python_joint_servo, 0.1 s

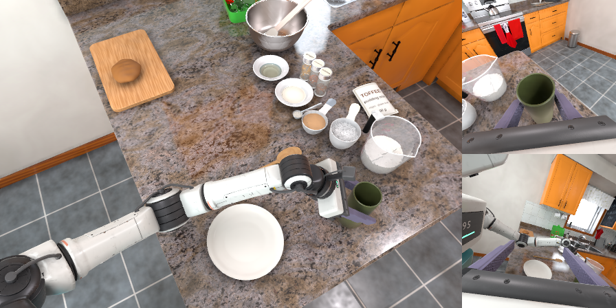R joints 27 29 6 138 -79 74 -22, 344 -60 293, 20 98 -7, 97 -19 16, 128. L joints 64 14 -35 59 -133 62 -8, 770 110 84, 66 -38 -64, -50 -86 0, 68. Torso joints 357. Camera 346 -15 834, 23 48 -85, 88 -47 -3
right.servo_j([0.473, 0.505, 0.109, 2.413, -1.373, 1.284, -0.382])
right.gripper.move(0.128)
left.servo_j([1.121, 0.244, -0.609, 1.033, -2.320, 1.081, -0.146])
left.gripper.move(0.068)
torso.move(0.357)

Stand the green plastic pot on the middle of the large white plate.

left.servo_j([1.121, 0.244, -0.609, 1.034, -2.320, 1.082, -0.145])
left.gripper.move(0.062)
